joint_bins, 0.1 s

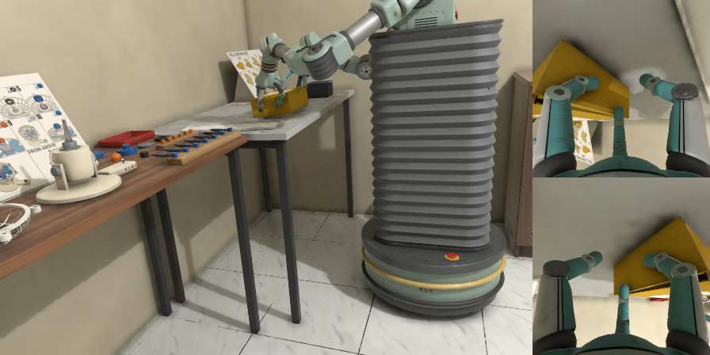R joints 38 15 -16 91 79 -121 -29, 602 -156 820, 32 32 -89, -12 95 30, 65, tips 0 -39 146, 32 26 147, -34 25 147. L joints 50 33 -48 91 86 -93 -25, 601 161 820, 32 -32 -89, 12 95 -30, 64, tips 0 38 147, 32 -26 147, -33 -25 147. Torso joints 340. Base. Camera -55 1654 1029, 40 -87 -30, -92 -39 -10

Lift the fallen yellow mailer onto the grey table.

128 128 128 128 128 128 128 133 128 128 128 128 128 128 128 128 128 133 130 127 131 135 123 133 92 128 126 128 125 137 129 131 133 128 128 128 128 128
